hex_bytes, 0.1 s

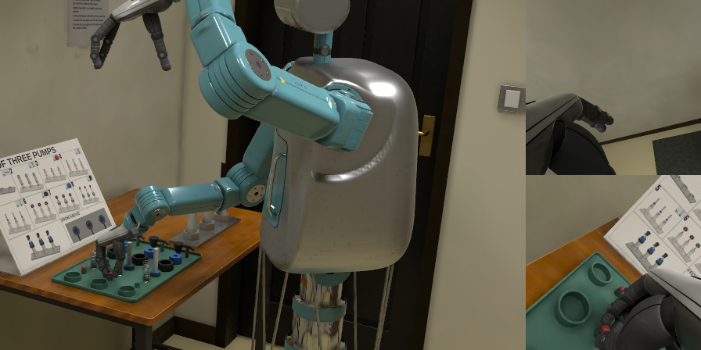R -333 733 1699, 0 100 0, -92 0 40, 7, tips 15 35 125, 21 59 125, 4 54 125. L -221 156 1294, 0 100 0, 99 0 11, 96, tips 15 12 123, 21 -106 124, 4 -106 125. Base. Camera 761, 2 26 97, 100 -7 0

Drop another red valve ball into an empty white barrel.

800800800800800800F6980482F7F58017F37FC80080D7FA800800800800800800000800800800800800800800800800800800800
